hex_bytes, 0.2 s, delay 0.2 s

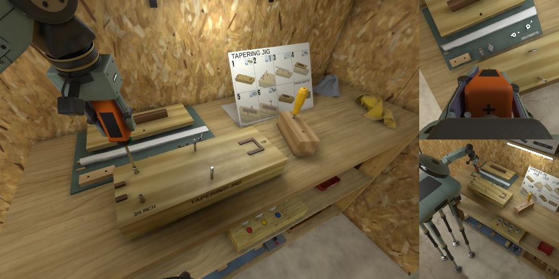R -202 236 325, -2 97 26, 100 1 6, 42. Base. Camera 476, 0 66 75, 100 0 0

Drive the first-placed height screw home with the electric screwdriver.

7FF7F88037EB805815BBE800800800
